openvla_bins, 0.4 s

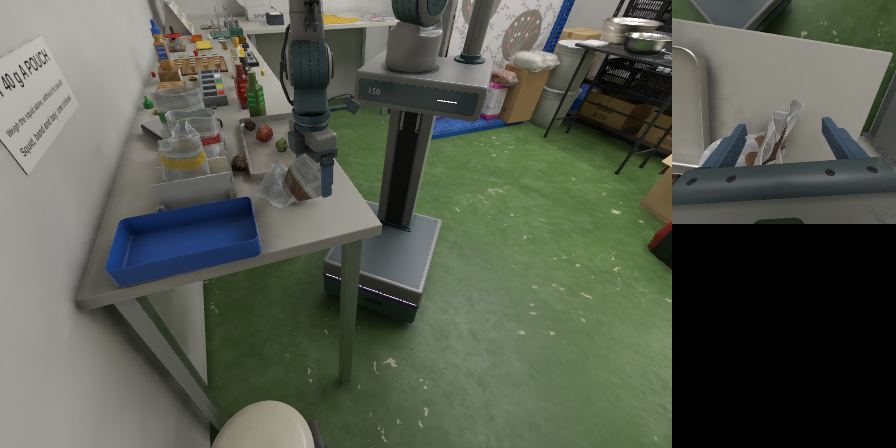R -47 -96 657, -1 75 66, 54 56 -62, 92. Base. Camera 1236, 0 -75 -66

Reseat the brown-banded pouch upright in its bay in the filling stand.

98 102 91 128 156 153 250 128 128 128
